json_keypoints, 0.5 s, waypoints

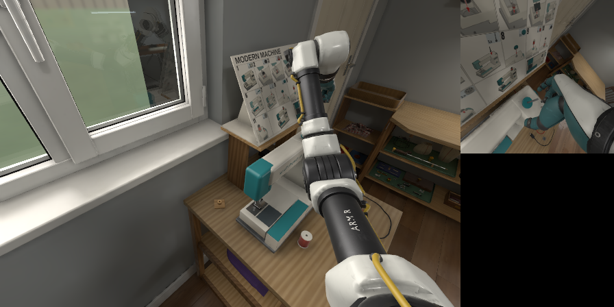R 490 -630 1116, -3 8 -100, 50 -86 -8, 48, tips 15 5 125, 15 92 126, 6 44 74, -10 40 66, -21 39 59. Base. Head -33 34. Camera 101 -54 1415, 66 -45 -61, -54 -84 4
{"arm": {"points": [493.9, -638.7, 1235.1, 473.5, -600.3, 1118.3, 507.5, -658.8, 1112.8], "thumb": [15.4, 4.9, 124.9], "index": [14.9, 91.9, 125.7], "middle": [6.1, 43.8, 74.4], "ring": [-9.6, 39.8, 65.7], "little": [-21.1, 39.2, 59.3]}, "base": [0.0, 0.0, 0.000], "head": [-0.574, 0.593]}

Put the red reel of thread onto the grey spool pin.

{"arm": {"points": [484.6, -630.3, 1224.2, 453.5, -596.2, 1109.5, 499.2, -632.8, 1101.5], "thumb": [15.4, 10.3, 124.9], "index": [15.4, 82.7, 125.7], "middle": [6.1, 43.8, 74.3], "ring": [-9.6, 39.8, 65.6], "little": [-20.8, 39.2, 59.3]}, "base": [0.0, -0.1, -0.001], "head": [-0.572, 0.593]}
